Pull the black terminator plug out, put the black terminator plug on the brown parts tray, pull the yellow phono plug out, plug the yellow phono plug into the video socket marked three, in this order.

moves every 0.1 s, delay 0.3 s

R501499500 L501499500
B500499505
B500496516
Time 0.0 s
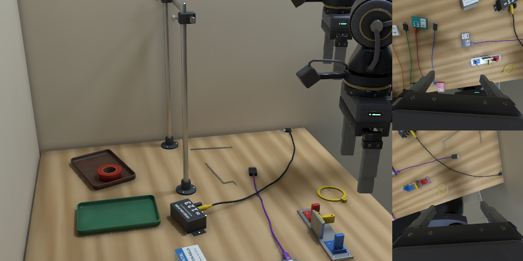C524 R572586528500600500506500600110e646528554 L557594426500600500506500600110e632529403

B500493532
B500490547
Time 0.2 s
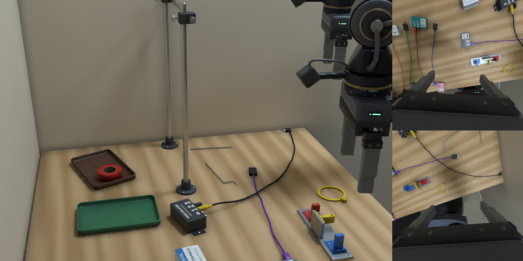C524 R572586528500600500506500600110e646528554 L557594425500600500506500600110e632529403

B500487559
B500485567
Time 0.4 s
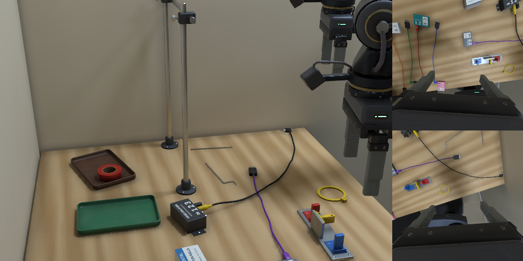C524 R571586525500600500503500600110e645528554 L559594423500600500503500600110e634529403

B501485570
B501485570
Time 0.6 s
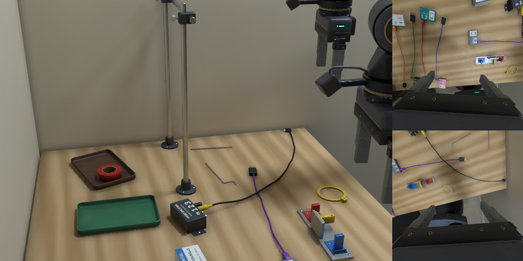C524 R568586520500600500495500600110e640528554 L564594417500600500495500600110e639529403

B500486564
B500488555
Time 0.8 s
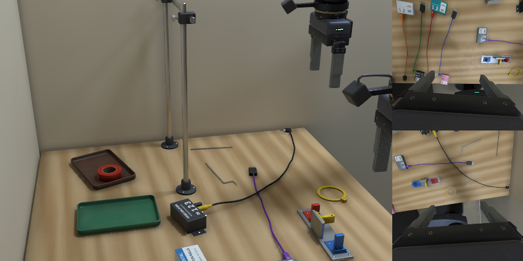C524 R564586512500600500485500599110e633528554 L571594409500600500485500599110e647529403

B500491542
B500494529
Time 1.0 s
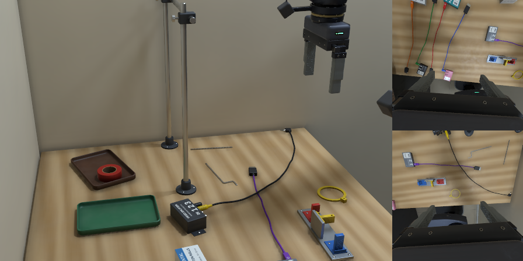C524 R561586504500600500475500597110e625528553 L578594402500600500475500597110e655529404

B500497512
hold
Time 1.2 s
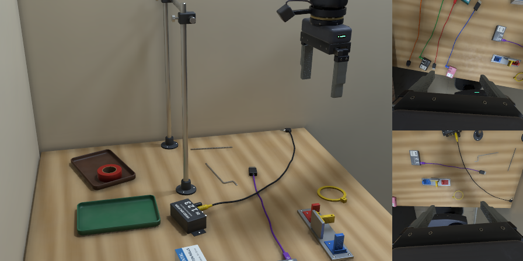C524 R559586498500600500467500595110e619528551 L584594398500600500467500595110e661529406

hold
hold
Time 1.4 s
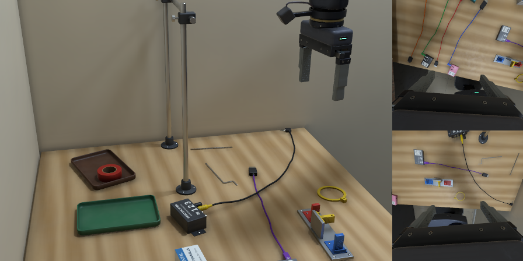C524 R559586495500600500464500593110e615528550 L587594396500600500464500593110e664529407

R498503501498500501500
R493507501496501502460
R486514501493502504460
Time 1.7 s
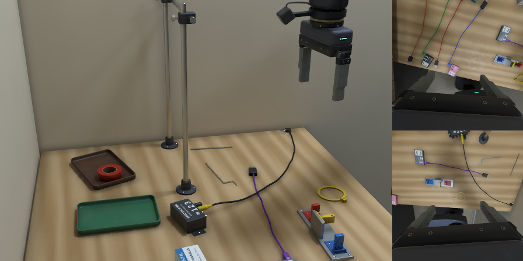C524 R559586495500600500464500593110e615528550 L587594396500600500464500593110e665529407

R479521501490502506460
R473528502487502507460
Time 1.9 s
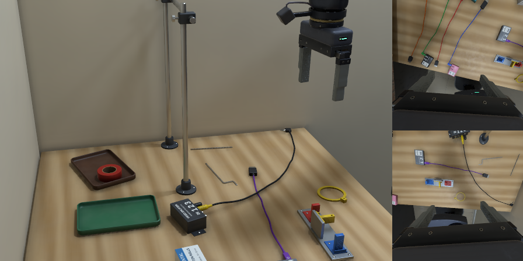C524 R558586495500600499464501593110e615528550 L587594396500600500464500593110e665529407

R469530502485502508460
R467532502484503509460
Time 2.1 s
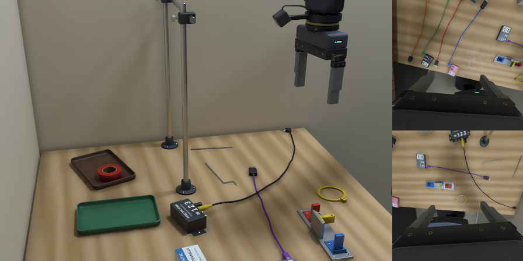C524 R555589495497600494465504594106e615528551 L587594396500600500464500593110e665529407

R466532503483503509460
R467532502483503509468
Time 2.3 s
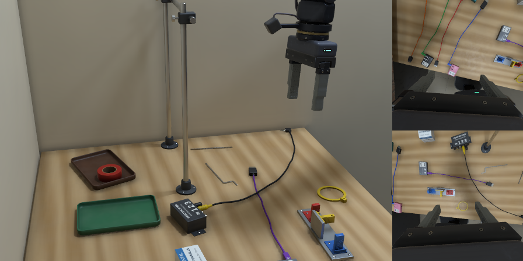C524 R550595496492599486466511593077e616529552 L587594396500600500464500593110e665529407

R467531502484503509500
R467531502484503509500
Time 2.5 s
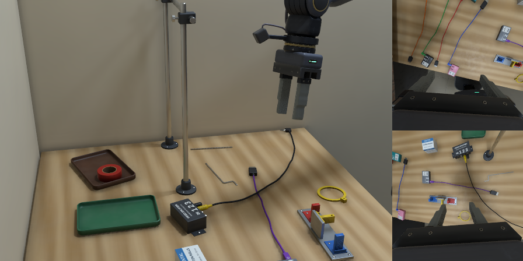C524 R542602496486596475467520592048e615529553 L587594396500600500464500593110e665529407

R466532503483503510500
R467531503484503510500
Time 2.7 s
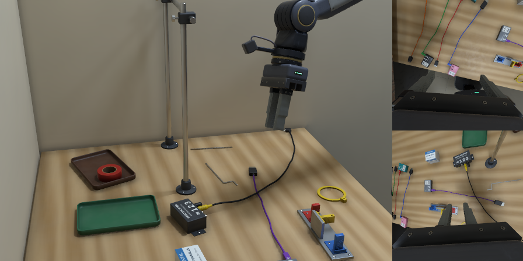C524 R535609496480591463468529590020e612530553 L587594396500600500464500593110e665529407

R467530503484503509500
R467530503484503509500
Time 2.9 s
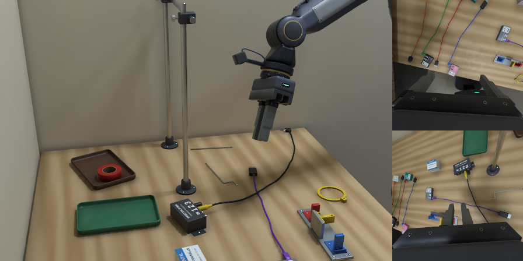C524 R528616497473584453467538587016e607532554 L587594396500600500464500593110e665529407

R467530503484503509500
R470527501485503508500
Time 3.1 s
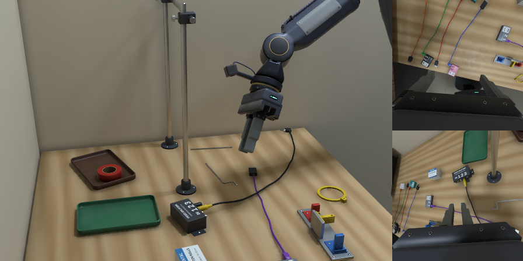C524 R521623497467576445466545583016e601536556 L587594396500600500464500593110e665529407

R473523498488503507500
R481515494493502505500
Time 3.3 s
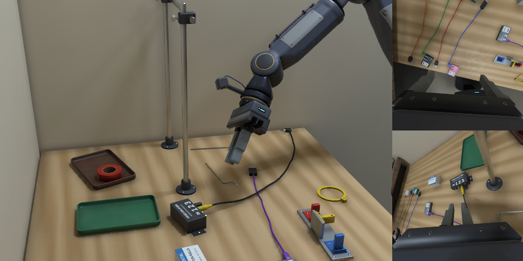C524 R513630498461567437465552578016e593543562 L587594396500600500464500593110e665529407

R489509491
R496503493499500501500
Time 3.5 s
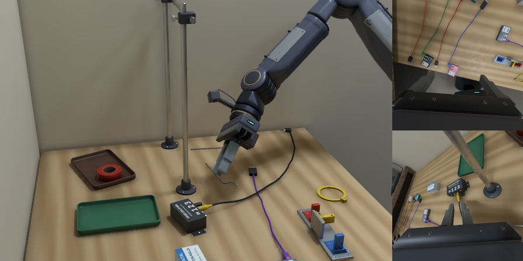C524 R507636498457558431464559572016e586554571 L587594396500600500464500593110e665529407

R500500497
hold
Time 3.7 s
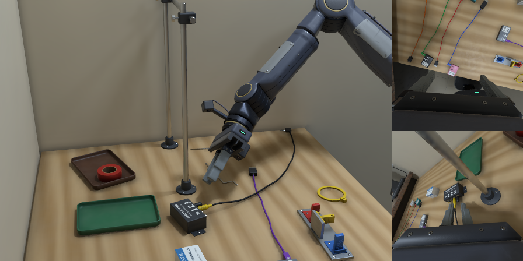C524 R502640497454553429463561570016e581562575 L587594396500600500464500593110e665529407

hold
hold
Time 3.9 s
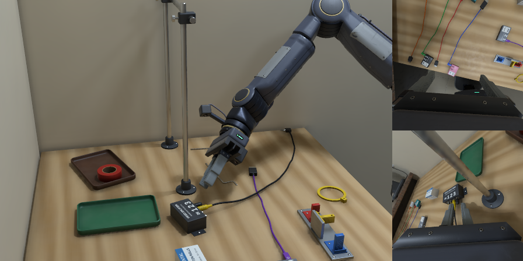C524 R501641496453552428462561569016e580564575 L587594396500600500464500593110e665529407

hold
hold
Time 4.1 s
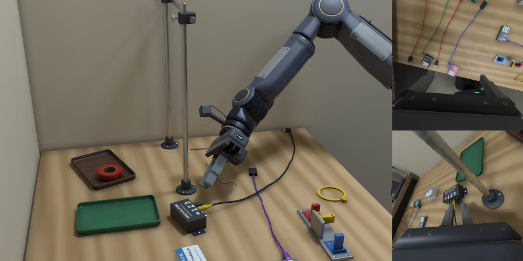C524 R501641496453552428462562569016e580564575 L587594396500600500464500593110e665529407

R502498499
hold
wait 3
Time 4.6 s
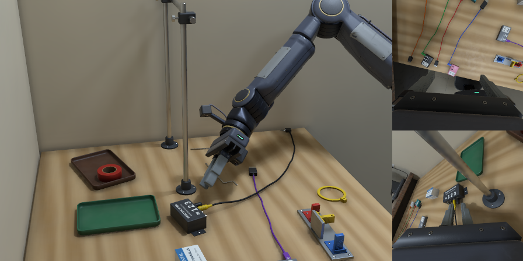C524 R501641495453552428462562569016e580564575 L587594396500600500464500593110e665529407

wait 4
R499500498
R497502496
R495506492
R493508489
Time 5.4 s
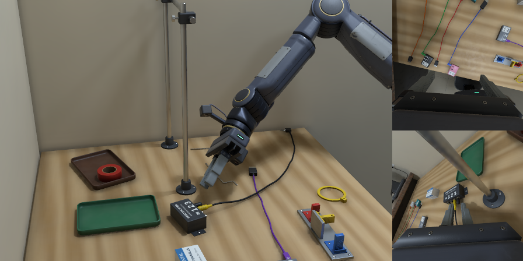C524 R501641495453552428462562569016e580564575 L587594396500600500464500593110e665529407

R492509487
R493508488
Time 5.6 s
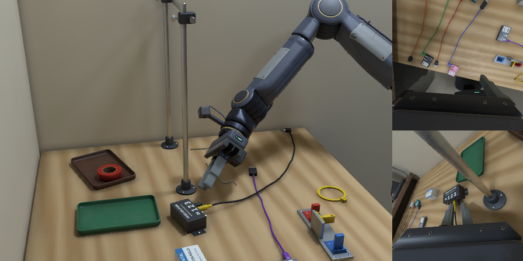C524 R500642494453552428462562569016e579565575 L587594396500600500464500593110e665529407

R494506490
R496504493
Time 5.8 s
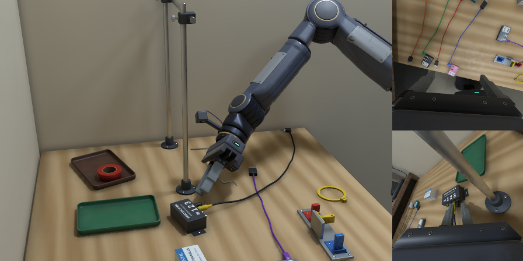C524 R498644492453552428462562569016e577567573 L587594396500600500464500593110e665529407

R498502496
R499501498
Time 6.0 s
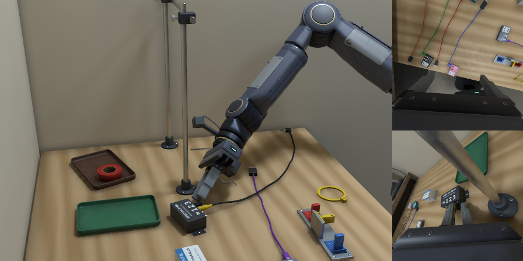C524 R497646489453552428462562569016e574569572 L587594396500600500464500593110e665529407

hold
R501500499
